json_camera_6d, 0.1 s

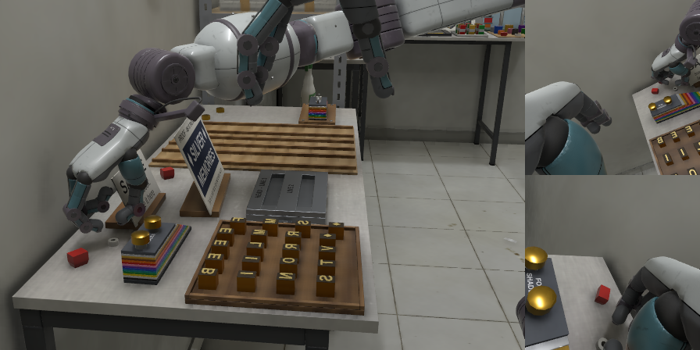R -239 81 919, -1 94 33, -79 20 -59, 10, tips 24 36 133, 26 79 135, 9 54 93. L 62 -100 648, 1 94 34, 100 -2 4, 119, tips 22 14 152, 30 -130 154, 6 -130 154. Base. Camera 415, 0 -94 -34
{"right": {"position": [-0.239, 0.081, 0.919], "rotation": [0.617, 0.268, -0.740, -0.787, 0.196, -0.585], "gripper": 0.010, "thumb": [0.024, 0.036, 0.133], "index": [0.026, 0.079, 0.135], "middle": [0.009, 0.054, 0.093]}, "left": {"position": [0.062, -0.100, 0.648], "rotation": [-0.049, -0.338, 0.940, 0.999, -0.021, 0.045], "gripper": 0.119, "thumb": [0.022, 0.014, 0.152], "index": [0.030, -0.130, 0.154], "middle": [0.006, -0.130, 0.154]}, "base": [0.000, 0.000, 0.000]}

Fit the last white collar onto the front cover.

{"right": {"position": [-0.238, 0.086, 0.922], "rotation": [0.618, 0.267, -0.740, -0.786, 0.196, -0.586], "gripper": 0.010, "thumb": [0.024, 0.037, 0.133], "index": [0.026, 0.079, 0.135], "middle": [0.009, 0.054, 0.093]}, "left": {"position": [0.062, -0.100, 0.648], "rotation": [-0.050, -0.338, 0.940, 0.999, -0.020, 0.046], "gripper": 0.119, "thumb": [0.022, 0.014, 0.152], "index": [0.030, -0.130, 0.154], "middle": [0.006, -0.130, 0.154]}, "base": [0.000, 0.000, 0.000]}
